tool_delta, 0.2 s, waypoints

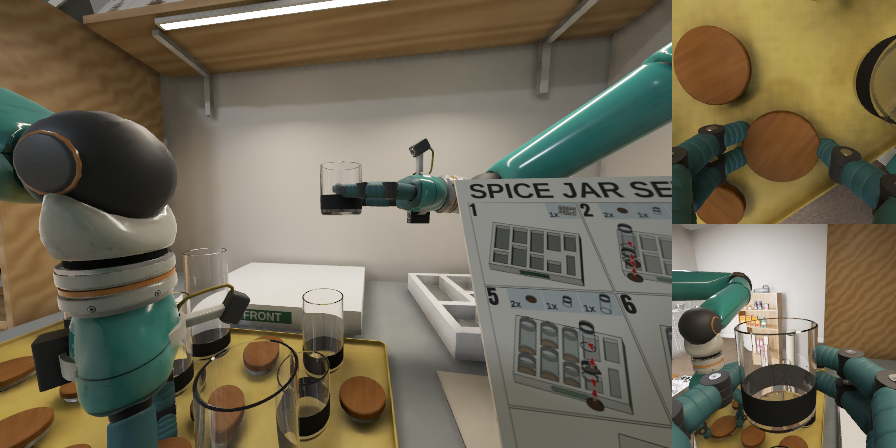R 14 -21 335, -99 -1 -14, -14 -1 99, 52, tips 0 -39 145, 12 30 146, -12 30 146. L -147 211 160, 1 100 4, 61 3 -79, 51, tips 0 33 145, 12 -34 146, -12 -35 146. Base. Camera 235, 0 8 100, 100 0 0

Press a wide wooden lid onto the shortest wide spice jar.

R500500500500500500485t500540485i500466487m500468488 L500500500500500500502t500502500i500498500m500498500 B500500500
